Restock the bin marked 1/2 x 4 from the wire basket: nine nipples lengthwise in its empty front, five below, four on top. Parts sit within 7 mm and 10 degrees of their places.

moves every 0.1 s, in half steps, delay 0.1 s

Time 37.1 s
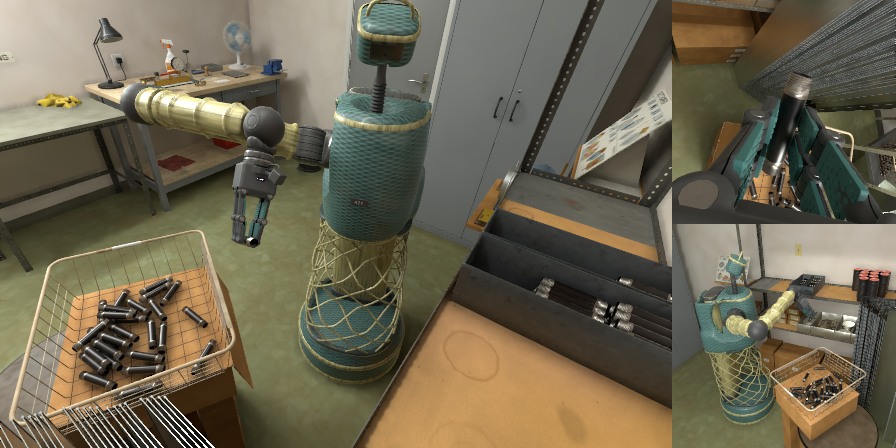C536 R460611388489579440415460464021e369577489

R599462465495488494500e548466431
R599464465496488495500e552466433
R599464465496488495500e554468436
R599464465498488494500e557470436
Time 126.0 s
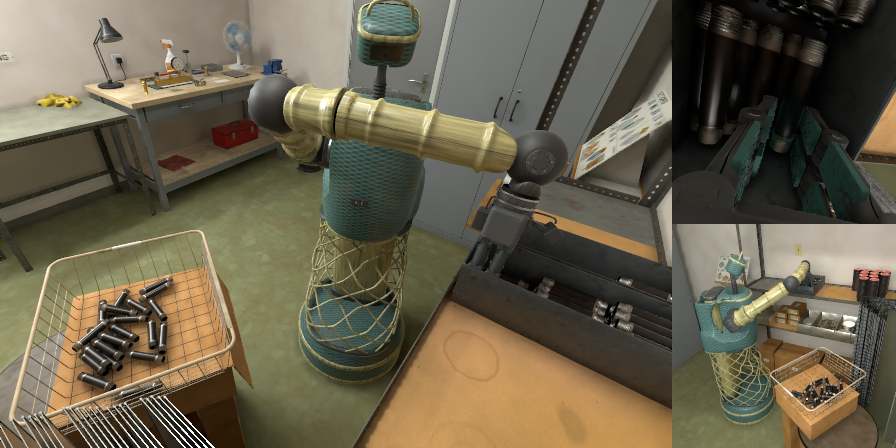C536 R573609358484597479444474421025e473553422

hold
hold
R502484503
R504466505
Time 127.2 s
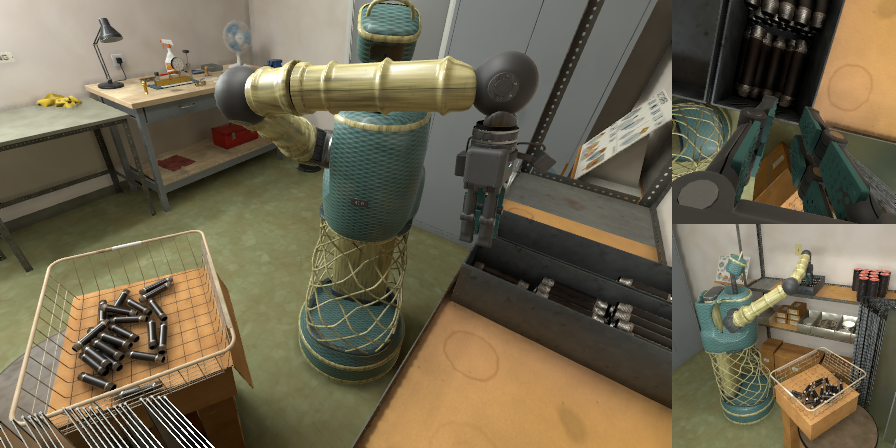C536 R567584364510598484440493421025e456551427

R428506517478522484540
R429512519478524487539
R428516517479526489500
R419518516479528489500e412502552
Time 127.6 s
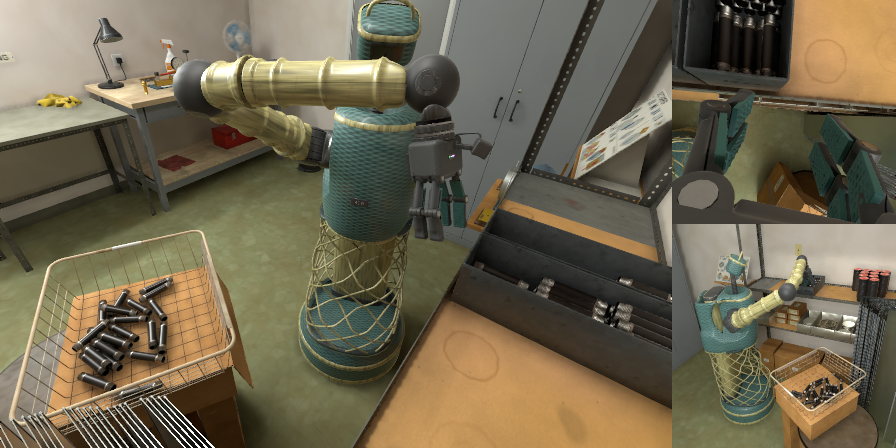C536 R551585367520592466427491432066e431551436

R415520517480530490500e414506555
R413524518483530491500e420506556
R410528521484532489500e422510559
R406530521487532490500e423514561
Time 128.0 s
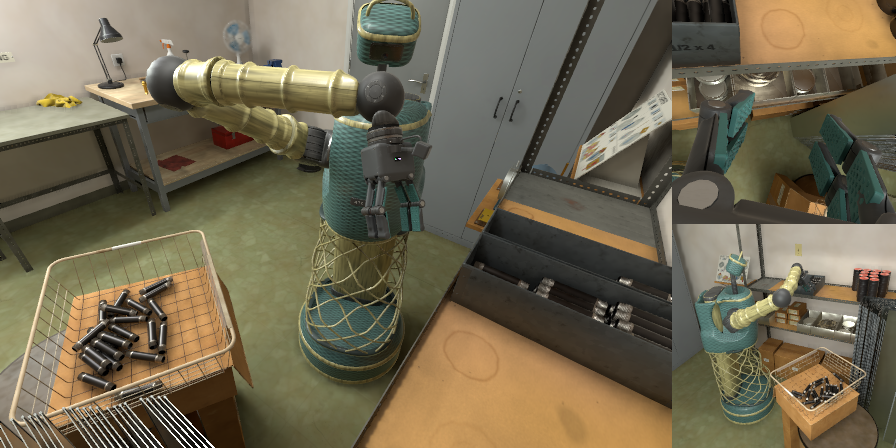C536 R530590372517582446411489455066e412552449

R400534521490532490500e429520559
R400534521493532490500e434522558
R403538521498532491500e437526556
R403538521501532492500e442530552
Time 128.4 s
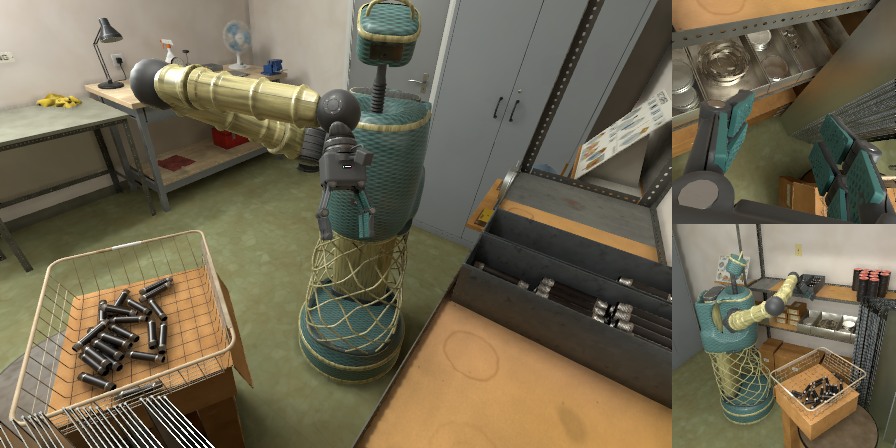C536 R508598376510577436403494478066e395557462

R403540521501532492500
R403542521503532490500
R403540521503532490500
R401540522500532490500
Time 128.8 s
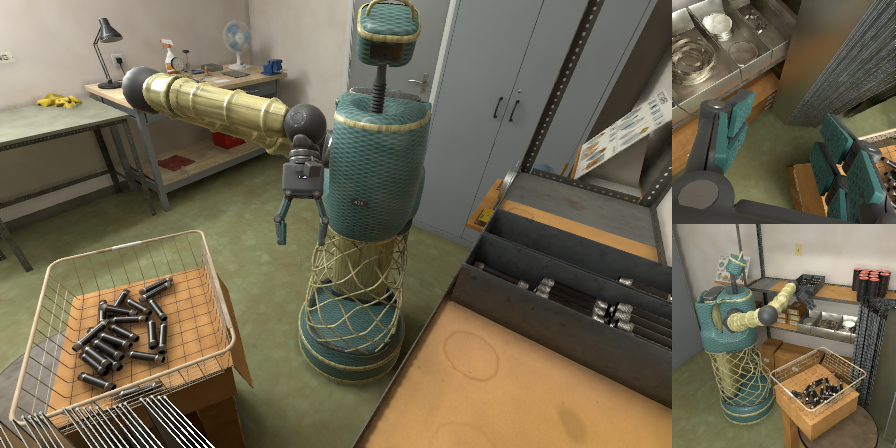C536 R486606381500577436400503503066e382564474

R401540522500530490500e450546560
R403540524501530492500e452548559
R403540521501530492500e458546560
R404540523498532491500e460544563
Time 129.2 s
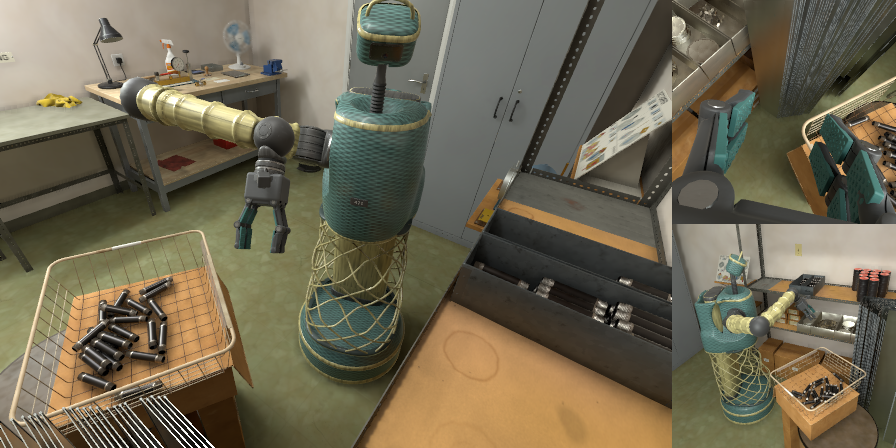C536 R467614385493577436403510523066e371574488

R404540526498532491500e464546565
R404540526498530491500e466546568
R403540524498530491500e471546567
R403538524498532491500e474548565
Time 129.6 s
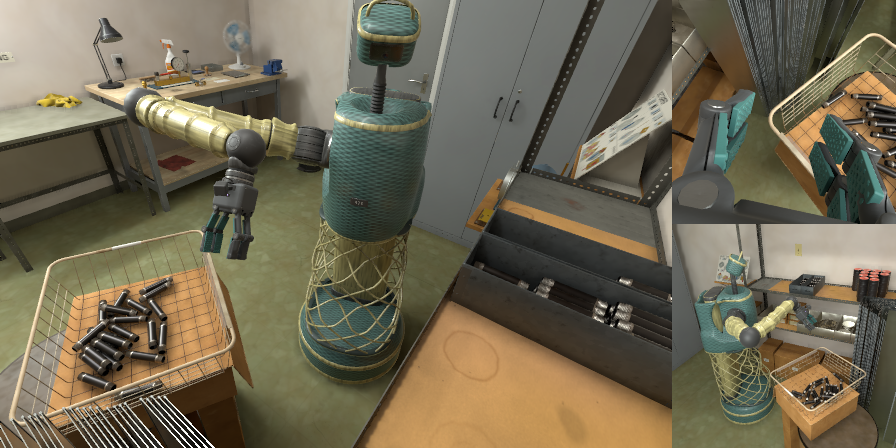C536 R445623390484577438412517544066e362584503

R404540526497532492500
R405540527497532492500
R405538527498532494500
R404540526498532494500
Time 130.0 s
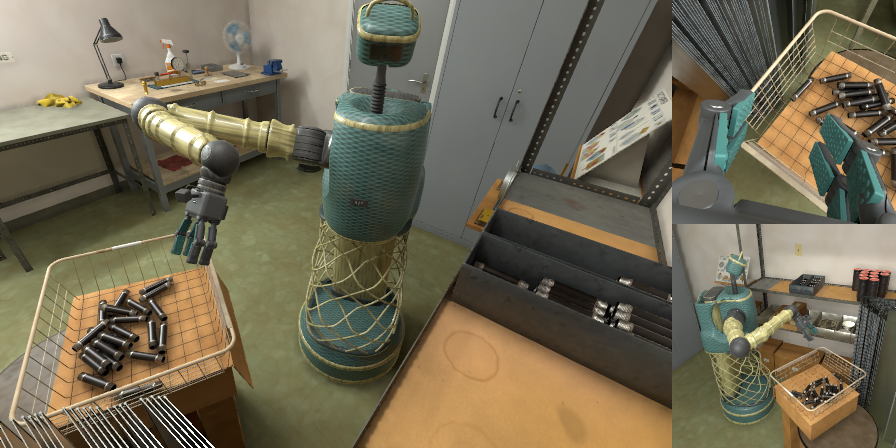C536 R421633397474577442429525565066e357595519

R405542527499532496500
R406542529501532494500
R405540527502534496500
R405542527505534496500
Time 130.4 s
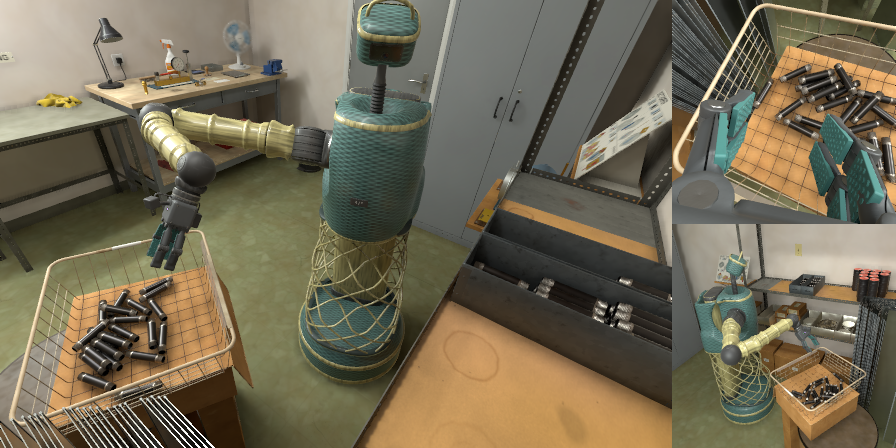C536 R399643403465578449448529580066e355603532

R406542529505534496500
R407542530505536496500
R407544530508536497500
R411542528509534498500
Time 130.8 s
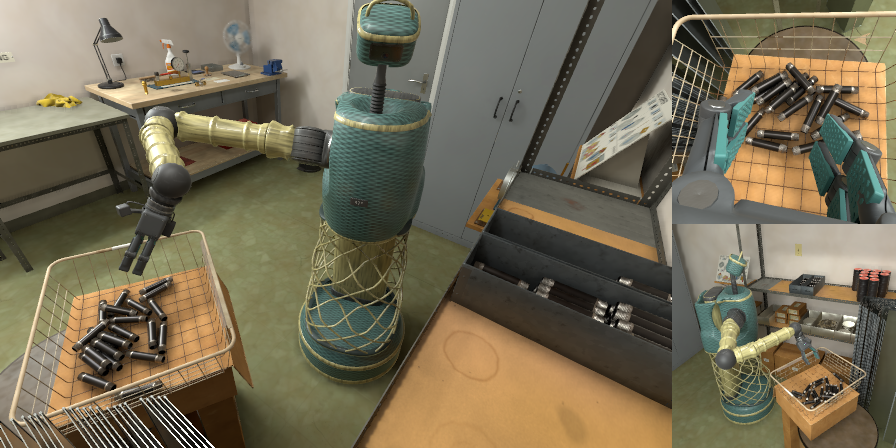C536 R381651408457581461469527591066e354609540

R422536527507530500500
R437528523507526500500
R455520514506520498500
R472514509504512499500
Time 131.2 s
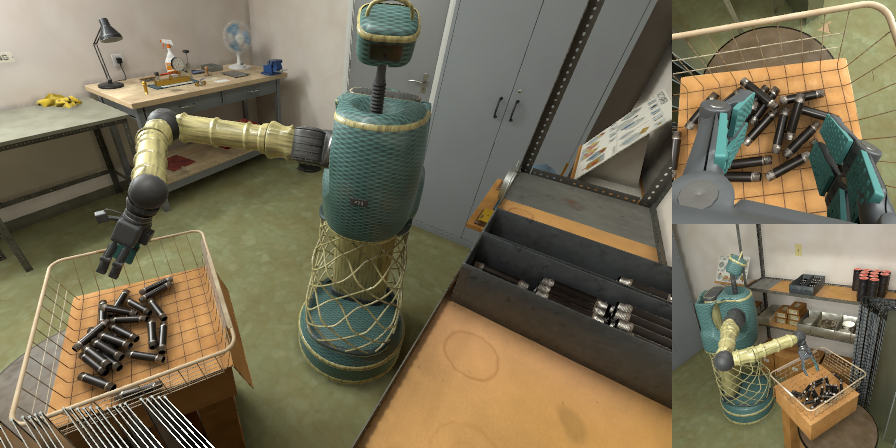C536 R362660414451584478493522597066e354611543

R488506504501506502500
hold
hold
R502498499
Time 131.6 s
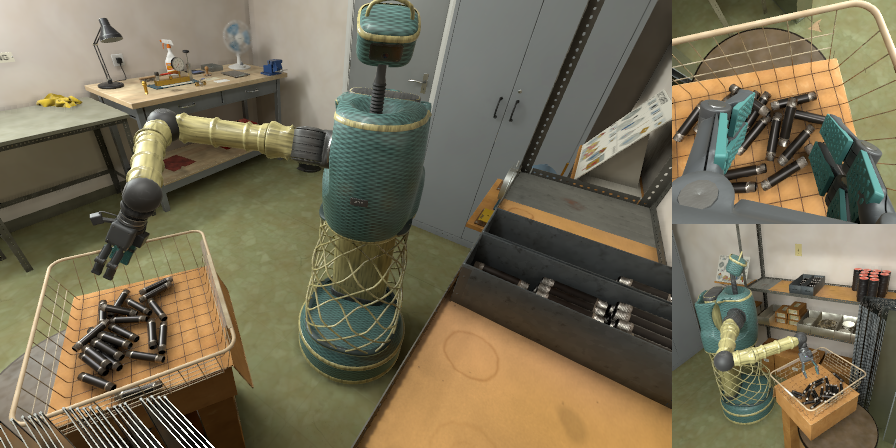C536 R359662415450584480497521598066e354612542

hold
hold
R502496499
hold
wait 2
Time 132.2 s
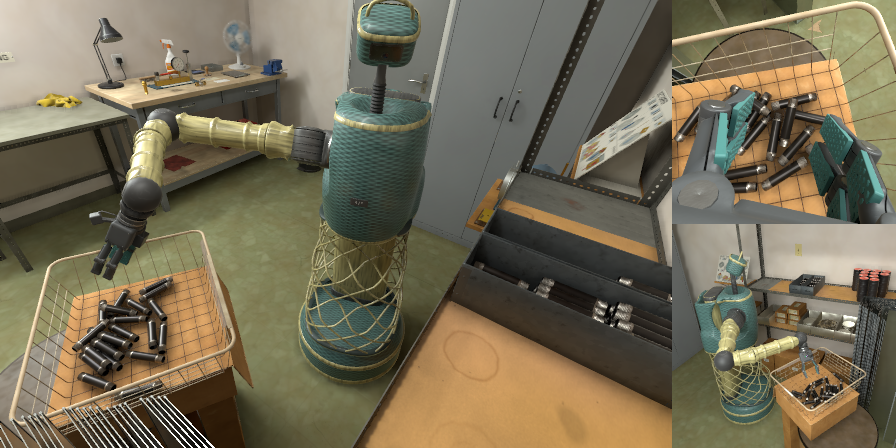C536 R359661415450584480497521598066e354611542

R494512499502498496474
R486528498505498494500
R474546495509496488500
R468560494509494483500
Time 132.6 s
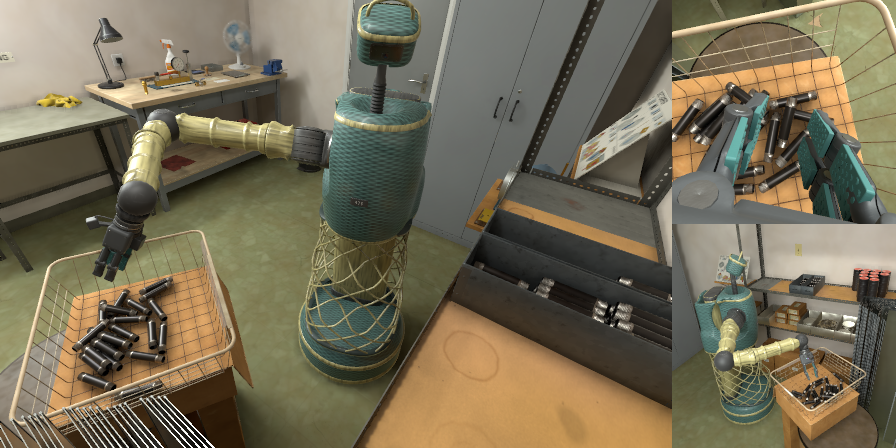C536 R356666415453587482497518598040e354612542

R464576495510494480500e498516494
R466588495510494480500
R476594495508496484500
R485590497506498491500
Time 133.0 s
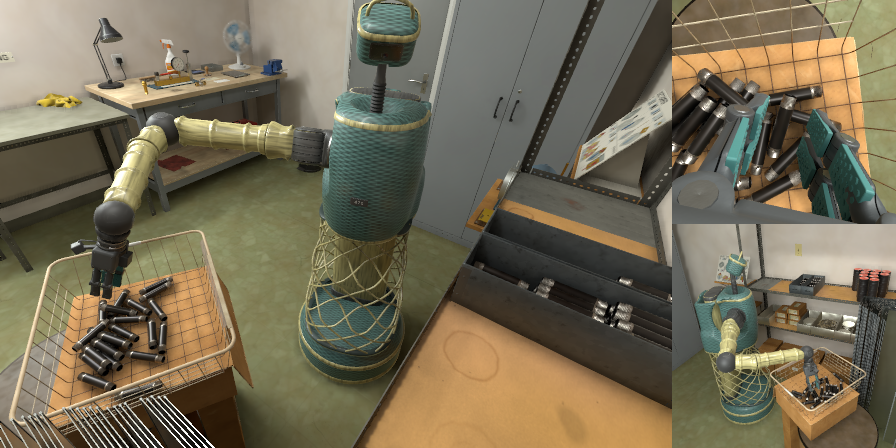C536 R348684413467594488495511599040e354614540

R489572498502498496500
R490554497
R492536496
R493526498
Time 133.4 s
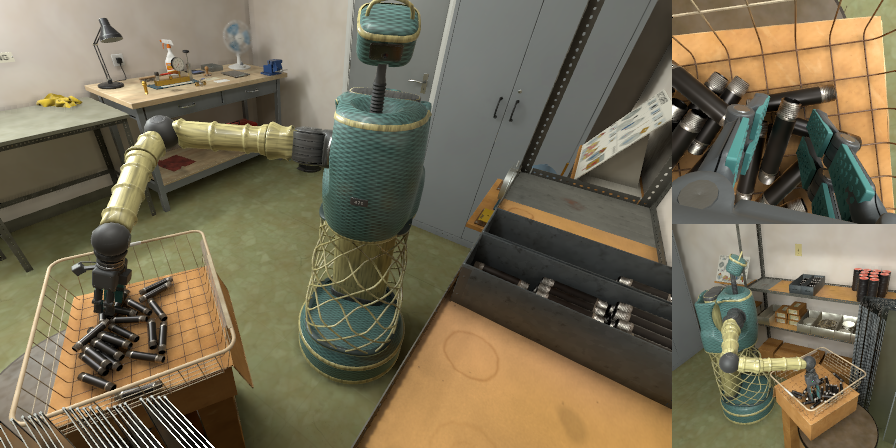C536 R346699413471595489494509599040e354615536

R496512498
hold
hold
R501498502500500500460
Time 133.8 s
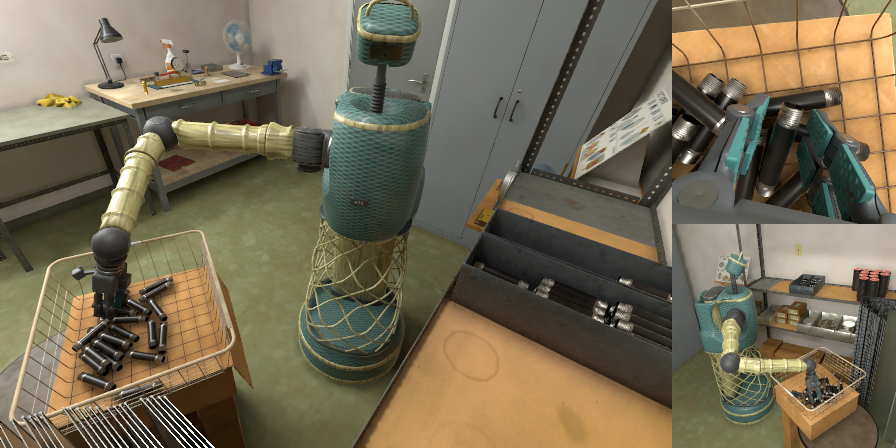C536 R345702412471595489494510599040e354616535

hold
hold
hold
hold
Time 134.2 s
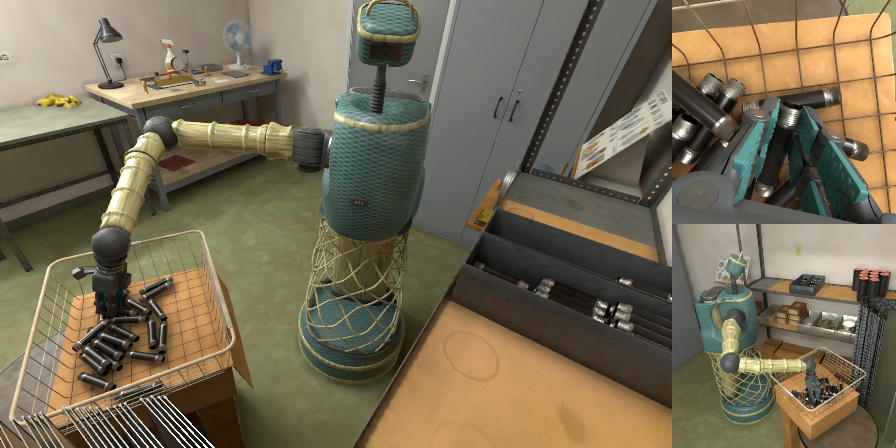C536 R345702412471595489494510599021e354616535

hold
R506484501
R511464502
R512440503497500500500
R510420503494500499500
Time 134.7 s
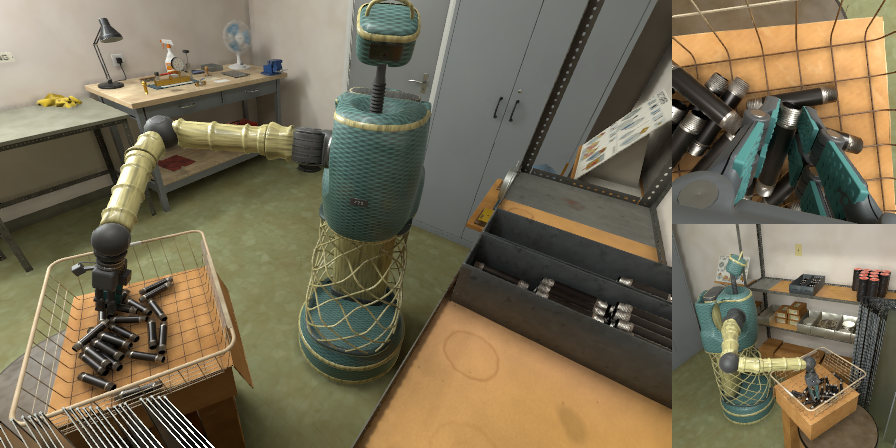C536 R346696413471595489494510599021e354615536

R506402501492498499500
R503394498490498500500
R509392496488496501500
R517392492488492504500
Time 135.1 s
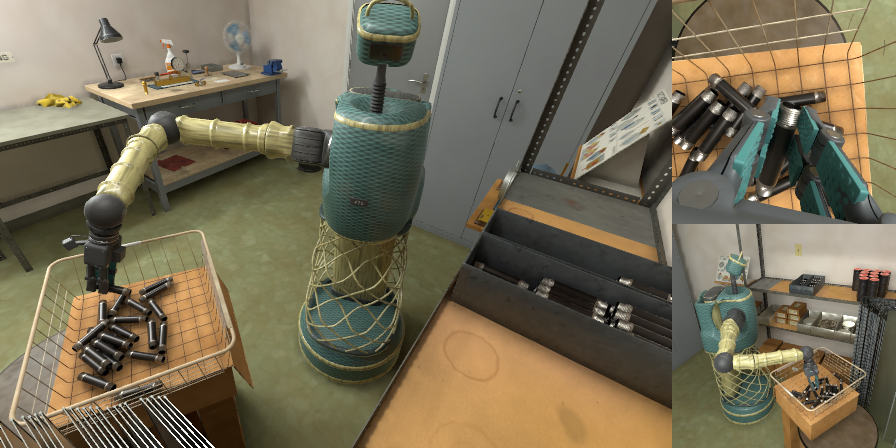C536 R347675413471594481492517598021e354614543

R533396487488488507500
R551404481487484510500
R569420478489480516500
R582432475489476518500
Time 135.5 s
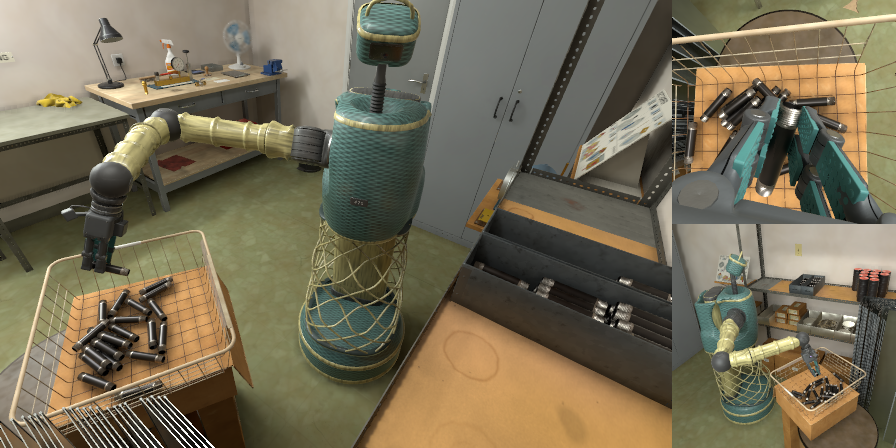C536 R355653410468590469481525595021e355612546

R589438472491474517500
R591442471492472516500e499484473
R593448470494472515500e499486468
R595452470495472514500
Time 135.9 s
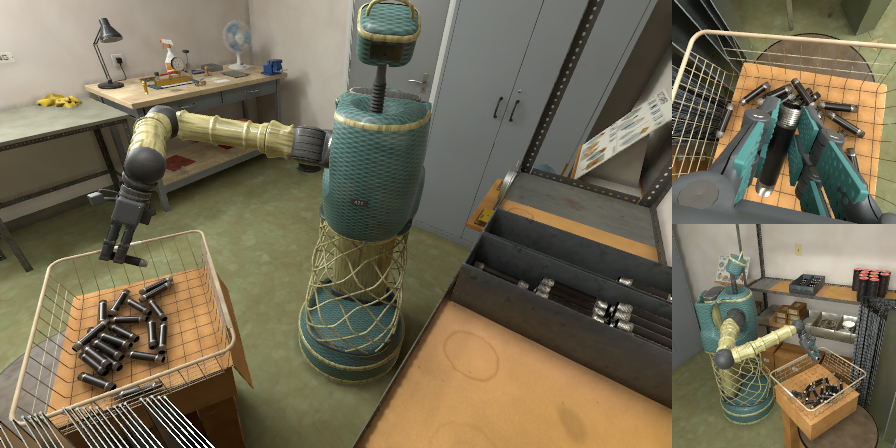C536 R375640404463582457459527587021e354608542

R597452472497472512500
R598452470497472512500
R598456470498470511500
R598460470500470510500
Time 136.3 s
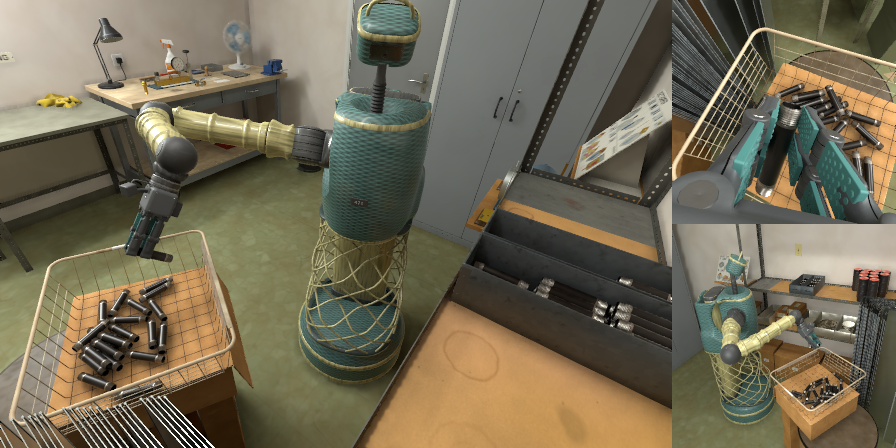C536 R396630397465577447439524575021e355602532

R599462472503470508500
R601462471503470508500
R603462470503472508500
R603464470503472508500e519458433
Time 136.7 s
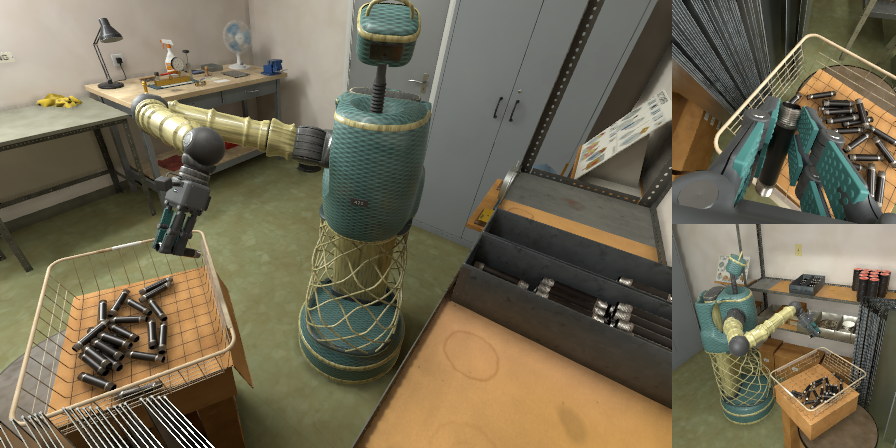C536 R418622391472576441422518560021e357592519

R601466471503470508500e522462433
R601466471502470506500e524460436
R601464471502470506500e530456434
R601464471503470508500e535458431
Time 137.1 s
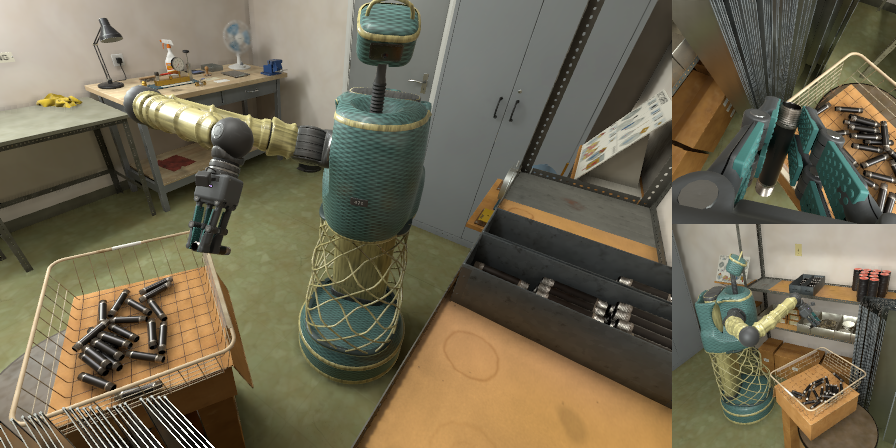C536 R438615386480576438411512544021e363583504

R603464470502470509500
R601466471500472507500
R601464471500472507500
R601464471499470508500
